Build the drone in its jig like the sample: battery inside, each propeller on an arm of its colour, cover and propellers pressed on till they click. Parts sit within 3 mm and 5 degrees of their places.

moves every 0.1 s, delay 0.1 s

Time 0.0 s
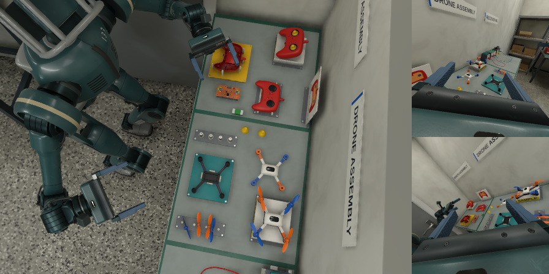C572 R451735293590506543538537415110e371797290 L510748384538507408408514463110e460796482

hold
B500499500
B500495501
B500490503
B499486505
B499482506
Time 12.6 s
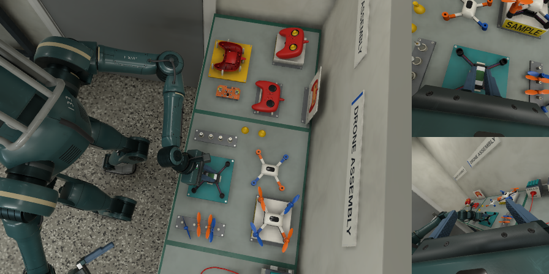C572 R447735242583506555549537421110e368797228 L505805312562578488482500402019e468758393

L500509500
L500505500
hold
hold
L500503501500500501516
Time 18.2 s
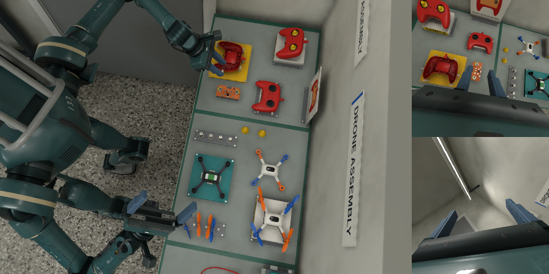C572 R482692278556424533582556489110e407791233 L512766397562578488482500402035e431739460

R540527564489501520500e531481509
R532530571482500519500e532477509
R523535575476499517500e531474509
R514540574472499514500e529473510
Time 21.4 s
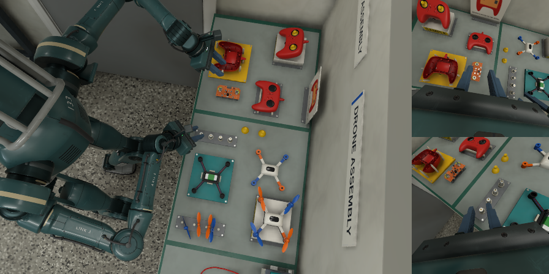C572 R492797350559569541557500418026e442762255 L513766397562578488482500402035e431739460

hold
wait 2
R503506503
R506512506
R507515507
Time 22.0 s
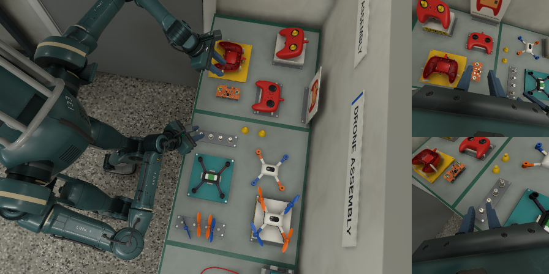C572 R492799351559569541557500418026e442762255 L512766397562578488482500402035e431739460

R505516505
R503516503
R501513501
R500508500e498507501
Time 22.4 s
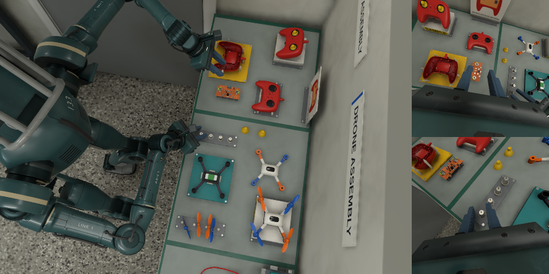C572 R495805353559569541557500418026e442765258 L513766397562578488482500402035e431739460

Re499503500
hold
hold
hold
R500500500499499500484
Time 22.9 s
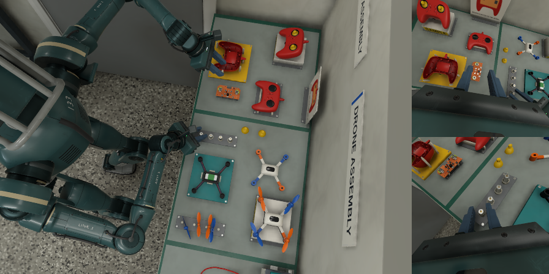C572 R494807353559569541557500418026e442767258 L513766397562578488482500402035e431739460

hold
R500500500500500501500
R500500500
R500500500500500500497
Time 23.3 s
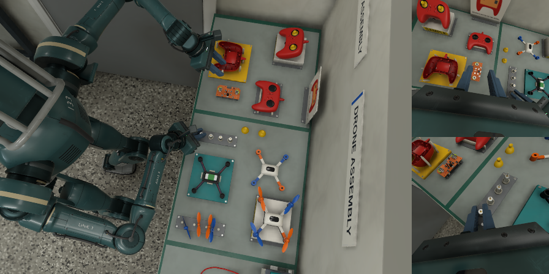C572 R494807353559570541557500418011e442766258 L512766397562578488482500402035e431739460

hold
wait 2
R502491497
R504483491
R511482476
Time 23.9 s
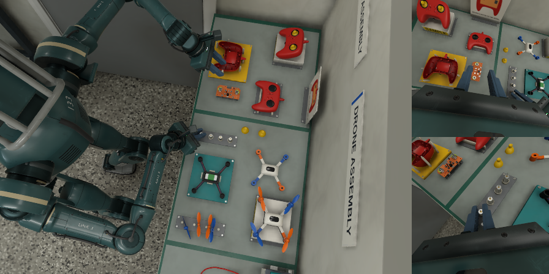C572 R495805353558570542558500418011e442765258 L513767397562578488482500402035e431739460

R516485464499500501500
R520489457e491489472
R521493456499500501500
R520498457
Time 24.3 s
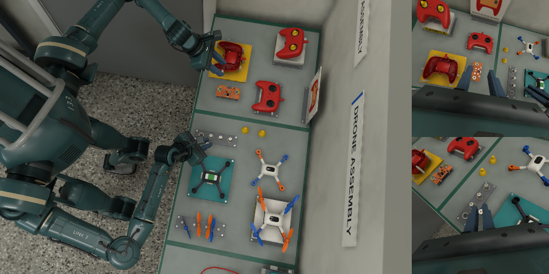C572 R501798339558570541557500418011e440760247 L513766397562578488482500402035e431739460

R518500460500500501500
R514504470
R509505481499500501500
R504504491
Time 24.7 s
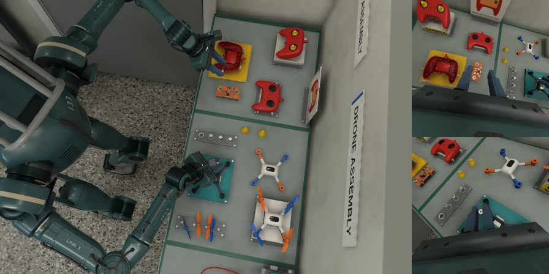C572 R509798322557571541557501418011e435757238 L512766397562578488482500402035e431739460

hold
R500501500
hold
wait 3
R507500505
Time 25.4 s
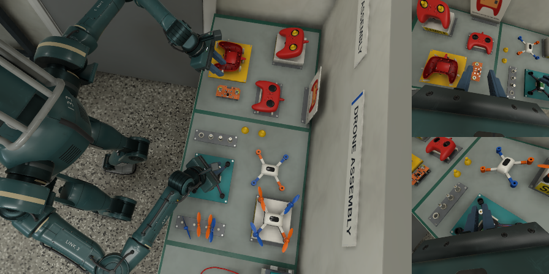C572 R510799320557572540557500418011e435757237 L512766397562578488482500402035e431739460

R515501510
R518501512
R516502511
R510506507
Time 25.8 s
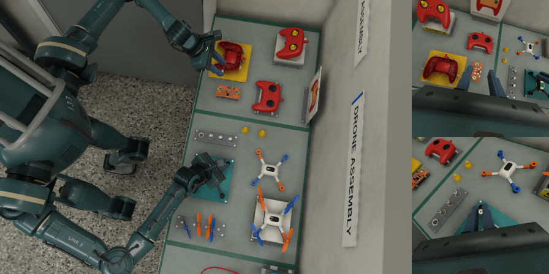C572 R516800323556572540557500418011e438757243 L513767397562578488482500402035e431739460

R504510503
R501511501
R500510500
R500506500
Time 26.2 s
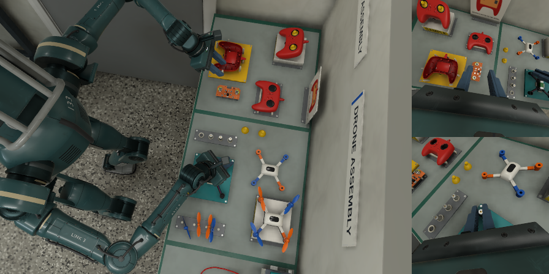C572 R518803325557572540557500418011e439758246 L512766397562578488482500402035e431739460

hold
hold
R500501500500500500514
hold
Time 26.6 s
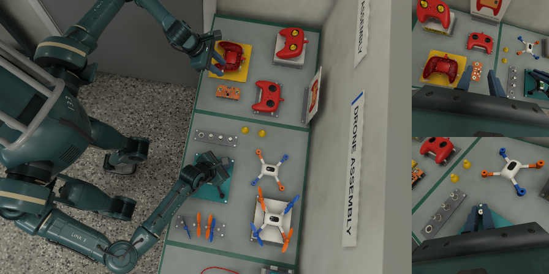C572 R518805325557572540557500418011e439759246 L512766397562578488482500402035e431739460

hold
hold
hold
hold
R499490501
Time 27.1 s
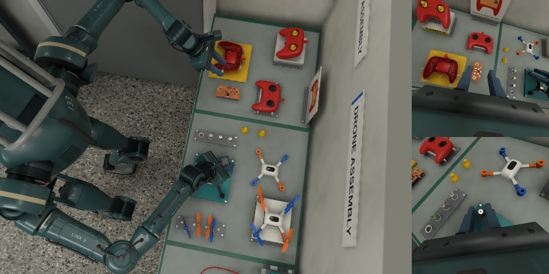C572 R518805325557572540557500418025e439759246 L512766397562578488482500402035e431739460

R498481503500501500500
R491479512500504499500
R481483524501507499500
R476490532501510499500
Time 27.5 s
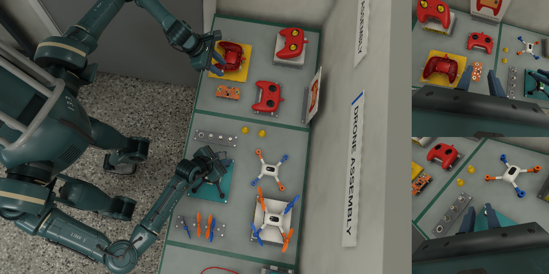C572 R515798329559571538554500416025e440757246 L513766397562578488482500402035e431739460

R474499535500511499500
R474504535500511499500
R476506531501510499500
R482506523501507500500
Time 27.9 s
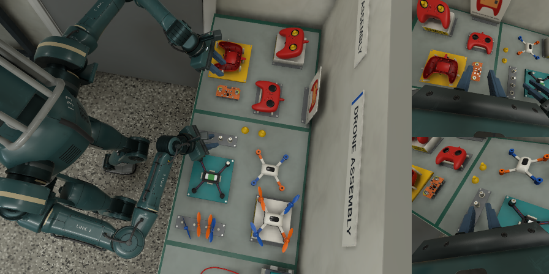C572 R504797344565570528540500408025e443759256 L513766397562578488482500402035e431739460

R489505515501505500500
R494503507
hold
hold
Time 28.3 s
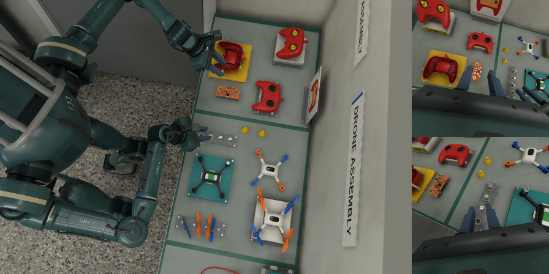C572 R499799349567570525534501406025e444762263 L513766397562578488482500402035e431739460

hold
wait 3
R505504502499500500500
R509508503
R510511504
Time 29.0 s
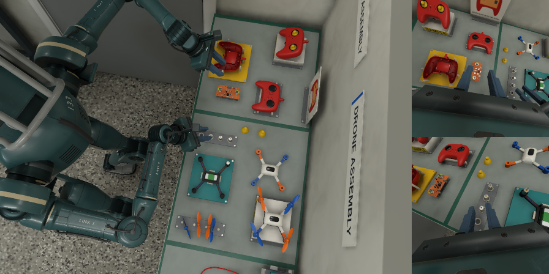C572 R500800350567570524534500406025e445762264 L512766397562578488482500402035e431739460

R508512503
R505513502
R502512501
R500507500
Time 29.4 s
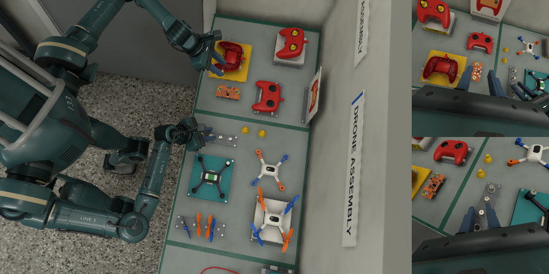C572 R504805351567570524534500406025e444764266 L512766397562578488482500402035e431739460

hold
hold
hold
R500501500500500500484
hold
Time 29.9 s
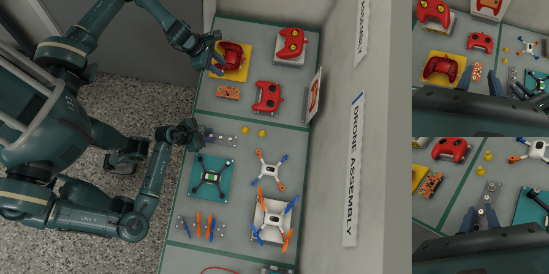C572 R504807351567570524534500406025e444765266 L513766397562578488482500402035e431739460

R500500500
hold
hold
hold
R500490496
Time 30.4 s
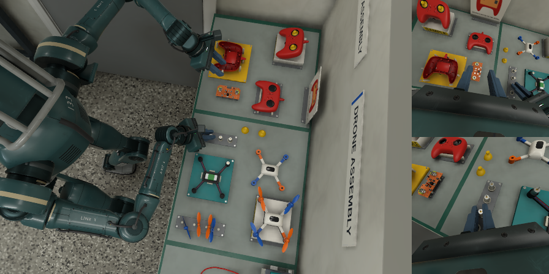C572 R504807351567570524534500406011e444765266 L512766397562578488482500402035e431739460

R500481490
R501477477
R500478464500500501500
R500483454
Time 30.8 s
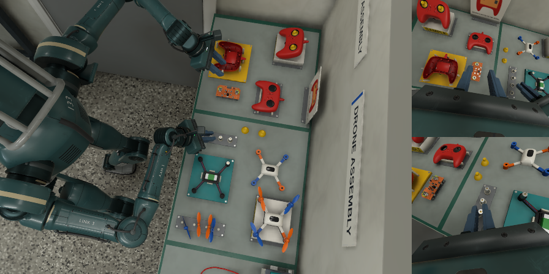C572 R504800346567570524534500406011e444762261 L513766397562578488482500402035e431739460

R500490451
R500494450499500501500
R500496449
R500498449500500501500
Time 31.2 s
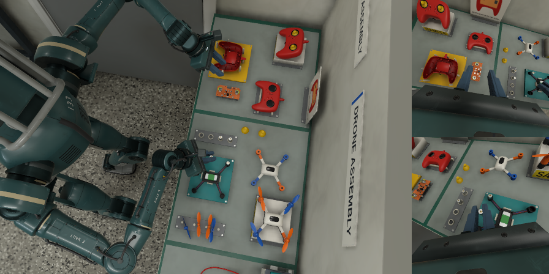C572 R504795325566571524534500406011e438757243 L513766397562578488482500402035e431739460

R500501449500500501500
R500506452
R500511458499500501500
R500514470
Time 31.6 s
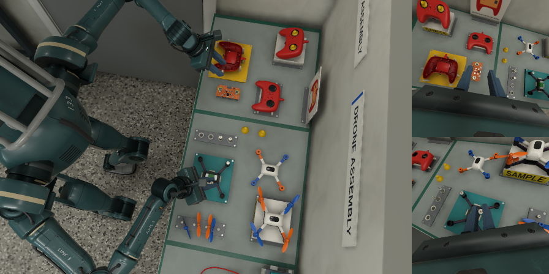C572 R504795302566571524534500406011e427755227 L512766397562578488482500402035e431739460

R500512482
R500507491
hold
hold
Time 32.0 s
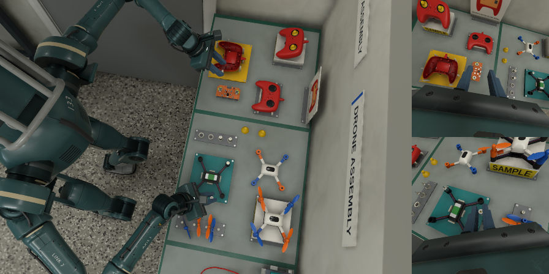C572 R504800293565572523534500406011e421756222 L512766397562578488482500402035e431739460

hold
hold
R500500500
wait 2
R508500503
R517500506
R520500508
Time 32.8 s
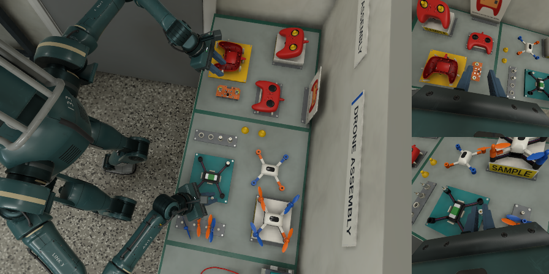C572 R505800293565572523534500406011e422756223 L512766397562578488482500402035e431739460

R518501507
R511505505
R505509502
R501511500
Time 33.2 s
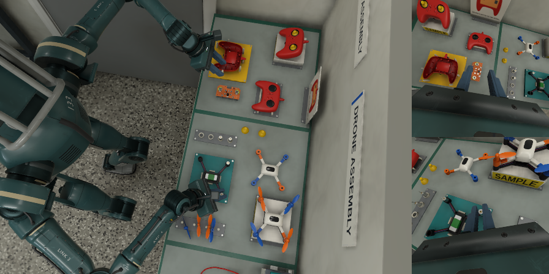C572 R513801296565572523534500406011e427756228 L513766397562578488482500402035e431739460

R500510500
R499506500
hold
R500500500
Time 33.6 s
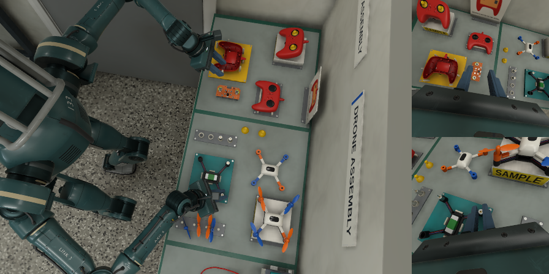C572 R513805296565572523534500406011e427758228 L513766397562578488482500402035e431739460

hold
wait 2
R500500500500500500514
hold
hold
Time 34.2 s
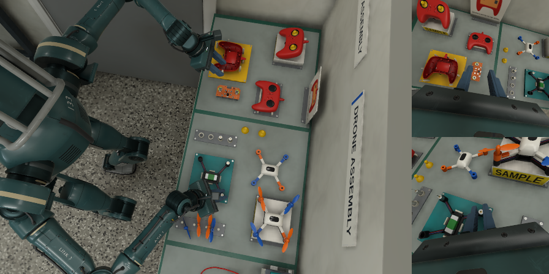C572 R513805296565572523534500406017e427758228 L512766397562578488482500402035e431739460

hold
hold
hold
R500491501
R500482504
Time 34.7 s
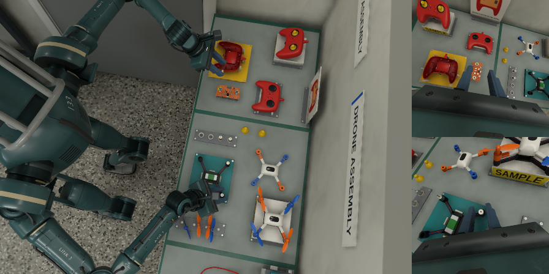C572 R513804296565572523534500406025e427758228 L513766397562578488482500402035e431739460

R499480516
R497483531
R497487540501500499500
R497491545
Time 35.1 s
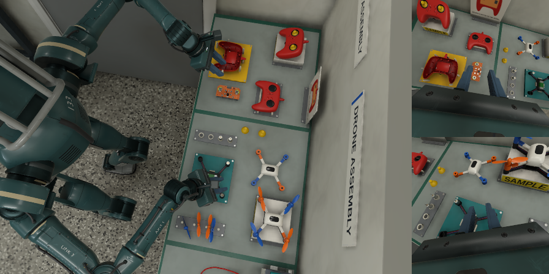C572 R512796306565572523534500406025e431755231 L513766397562578488482500402035e431739460

R496495547
R496497547500500499500
R496501546
R495504546501500499500
